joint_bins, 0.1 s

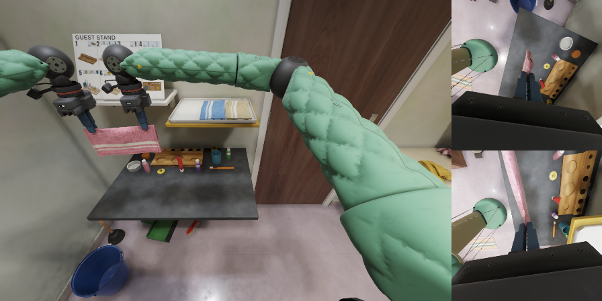R joints 103 7 -88 91 -78 94 -5, 701 220 432, 0 -1 -100, 100 -2 0, 4. L joints 112 65 -99 110 102 -97 -47, 704 404 432, 0 0 -100, 100 -2 0, 4. Torso joints 736. Base. Head -9 37. Camera 150 -6 708, 78 -12 -61, -15 -99 1

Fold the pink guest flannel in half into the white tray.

128 128 128 128 128 128 128 0 128 128 128 128 128 128 128 0 128 128 128 128 128 128
